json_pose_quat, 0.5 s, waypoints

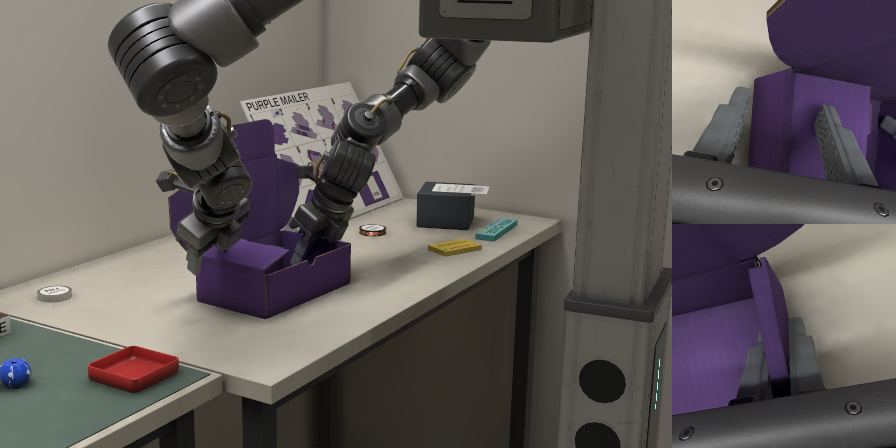R 461 -143 27, 48 -9 -87, -19 -98 0, 9. L 508 87 88, 43 -49 -75, -29 -87 40, 52. Base. Camera -333 1409 540, 41 -88 -25, -91 -42 0
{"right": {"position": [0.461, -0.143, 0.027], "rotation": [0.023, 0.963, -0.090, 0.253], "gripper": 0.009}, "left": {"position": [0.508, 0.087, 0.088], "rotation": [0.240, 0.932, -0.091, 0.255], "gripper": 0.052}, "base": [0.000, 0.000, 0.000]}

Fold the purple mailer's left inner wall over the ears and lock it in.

{"right": {"position": [0.463, -0.143, 0.019], "rotation": [0.028, 0.956, -0.093, 0.276], "gripper": 0.005}, "left": {"position": [0.503, 0.058, 0.066], "rotation": [0.184, 0.944, -0.091, 0.257]}}
